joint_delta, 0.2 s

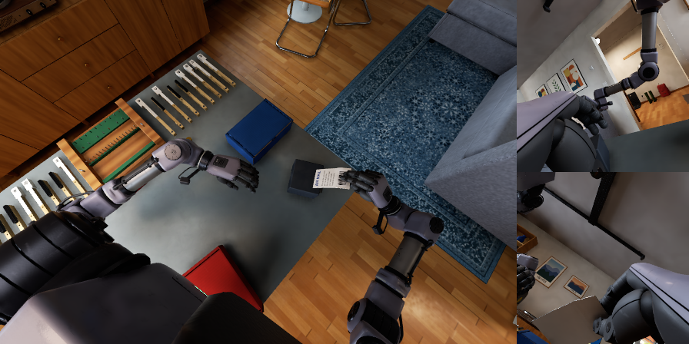R joints 20 16 76 122 -87 -85, 502 -109 931, 9 94 -34, 3 34 94, 0, tips 15 43 123, 21 54 125, 5 53 125, -12 43 56, -28 40 51. L joints -20 40 129 103 -60 -57, 306 152 894, 1 -62 -78, -30 75 -60, 65, tips 15 -7 124, 24 -87 126, 5 -87 126, -14 -87 121, -36 -87 109. Torso joints 598. Base. Camera 204 28 1523, 26 17 -95, 55 -84 0

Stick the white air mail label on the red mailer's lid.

R500498500498501500500t501510496i499493497m500494497r500500500l500500500 L500500500500500500499t500499500i500499500m500500500r500500500l500500500 B500500500
